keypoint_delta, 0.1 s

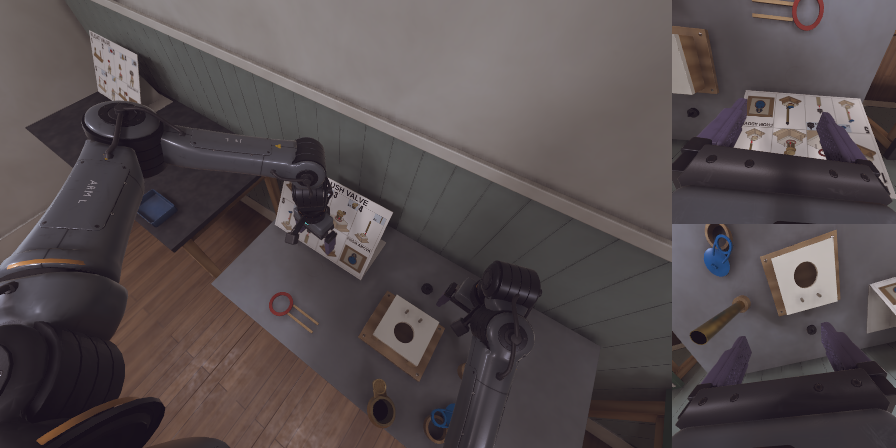R 295 656 159, 0 100 0, -75 0 66, 94. L -56 674 376, 0 100 0, -75 0 66, 94. Base. Head 41 58. Camera 965, 0 85 53, 100 0 0

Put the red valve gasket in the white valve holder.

R500500500500500500500500500 L500500500500500500500500500 B517477528
